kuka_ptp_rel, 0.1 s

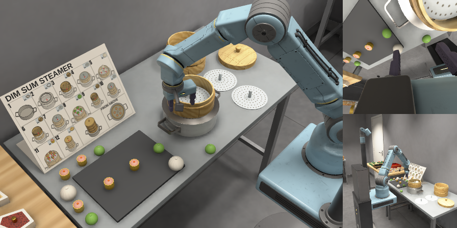R joints -36 38 -13 99 -2 52 25, 528 240 187, 0 0 -100, -36 -93 0, 69. Torso joints 535. Base. Camera -120 917 1085, 49 -51 -70, -72 -70 1

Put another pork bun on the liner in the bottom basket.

PTP_REL {A1 -2.03, A2 1.03, A3 -0.19, A4 0.85, A5 1.81, A6 -2.04, A7 3.87}
